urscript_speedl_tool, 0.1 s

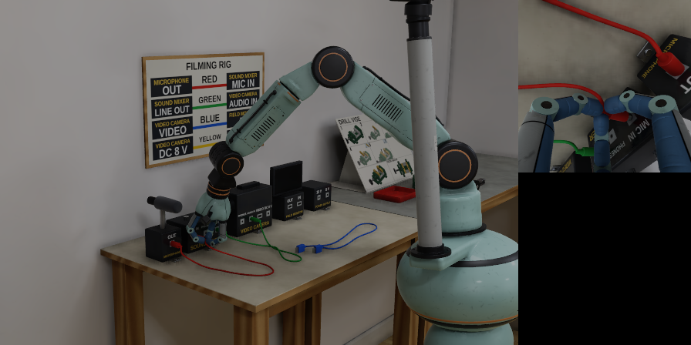R -143 564 1697, -24 95 22, -74 -33 58, 4, tips 0 -11 133, 11 2 133, -9 1 131. Base. Camera 603, 0 21 98, 100 0 0

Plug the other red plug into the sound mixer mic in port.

speedl(in_tool([-0.001, 0.016, 0.003, 0.00, 0.00, 0.00]), a=5)
rq_move(251)
set_thumb([0.000, 0.000, 0.000])
set_index([0.000, 0.000, 0.000])
set_middle([0.000, 0.000, 0.000])
set_base([0.000, 0.000, 0.00])
